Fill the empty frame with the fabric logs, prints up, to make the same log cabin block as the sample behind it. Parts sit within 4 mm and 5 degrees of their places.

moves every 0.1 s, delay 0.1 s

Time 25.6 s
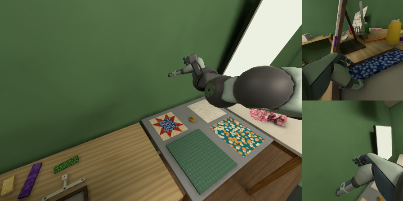C537 R526538354436531570564472571080t513490603i518589604m503590605r489590602e598533281 L385689242461579547585510553034t513493604i513430606m506463561r491466555e380602235 E486536

E530546
E546571
E551579
E542564
hold
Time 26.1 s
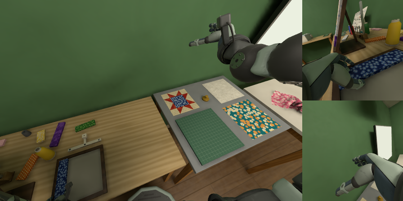C551 R545533351448531579575472560080t513490603i518589604m503590605r489590602e605528268 L389684263469579553592510538033t513493604i513430606m506464562r491466555e382597257 E495551

hold
hold
hold
hold
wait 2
L500495499
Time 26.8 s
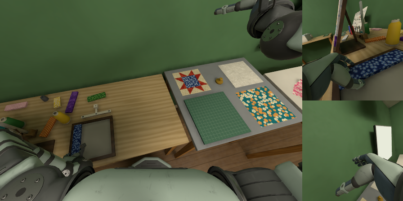C558 R556531348455531584580472554080t513490603i518589604m503590605r489590602e608526261 L392682275474579555595510530033t513493604i513430606m506464562r491466555e385594269 E500558

L500489499
L500484499
L500479500t500502500i500497500
L499470503t500504500i500495500
L496462508502501500500
